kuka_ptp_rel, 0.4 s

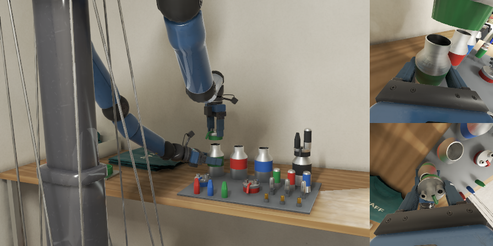R joints -18 42 57 0 -99 -130, 641 -35 1037, -1 0 -100, -54 -84 0, 62. L joints -12 25 32 114 -35 52, 652 -29 916, 68 -69 -26, -71 -70 0, 71. Torso joints 830. Base. Camera -775 -730 1338, 85 51 -16, 51 -86 -3

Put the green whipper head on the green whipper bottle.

R: PTP_REL {A1 -0.39, A2 3.53, A3 -9.71, A4 -0.09, A5 5.67, A6 2.34}
R: GRIP(52.0)
L: PTP_REL {A1 0.04, A2 0.09, A3 -0.20, A4 0.10, A5 -0.08, A6 -0.13}
L: GRIP(60.0)
